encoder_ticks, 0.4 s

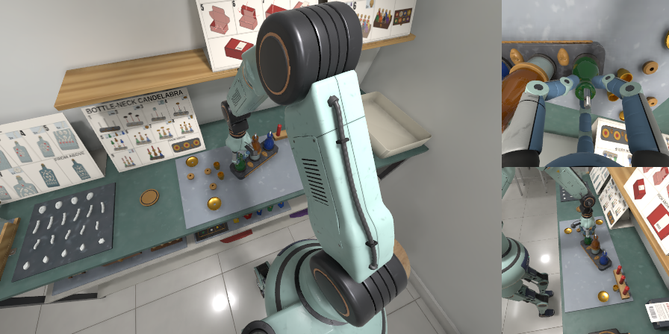R joints -8 33 105 -1 36 -72, 480 73 118, 0 1 -100, 15 99 1, 20, tips 0 -18 146, 15 10 146, -16 9 146. Torso joints 306. Base. Head -20 57. Camera 36 186 746, 51 -19 -84, -35 -94 0
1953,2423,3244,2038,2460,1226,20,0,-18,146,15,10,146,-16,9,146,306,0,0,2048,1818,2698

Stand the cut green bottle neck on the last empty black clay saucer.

1952,2426,3244,2037,2457,1227,6,0,-15,144,10,7,144,-12,7,144,306,0,0,2048,1818,2697
